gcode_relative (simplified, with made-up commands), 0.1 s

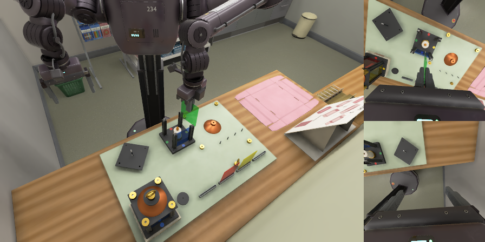R 403 -249 342, 0 0 -100, 41 -91 0, 110. L 439 159 283, 1 0 -100, -68 73 0, 2. Base. Camera 923 44 818, -61 11 -78, 11 99 6

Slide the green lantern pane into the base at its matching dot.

T2 G91 G1 X-6.2 Y-22.5 Z0.4 A0.2 B-0.1 C-4.7 S0.0
